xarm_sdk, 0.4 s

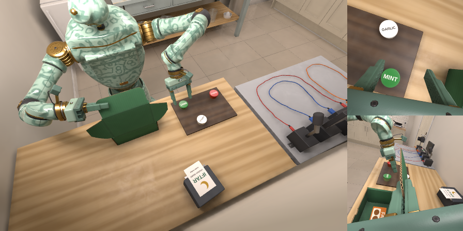R 604 -75 267, 10 98 -18, 88 0 47, 2. L 596 248 127, 44 4 -90, 10 -100 1, 73. Base. Camera 1039 37 752, -50 18 -84, 38 92 -3
right.set_servo_cartesian([603.5, -75.4, 266.7, 110.7, -59.6, 156.3])
right.set_gripper_position(17)
left.set_servo_cartesian([595.9, 247.8, 127.2, 179.7, -26.2, 5.8])
left.set_gripper_position(566)
base.move(0.0, 0.0, 0.0)

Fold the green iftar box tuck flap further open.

right.set_servo_cartesian([579.6, -75.6, 250.2, 98.7, -35.6, 165.3])
right.set_gripper_position(0)
left.set_servo_cartesian([654.3, 312.8, 99.9, 180.1, -26.8, 7.3])
base.move(0.0, -0.1, 0.0)
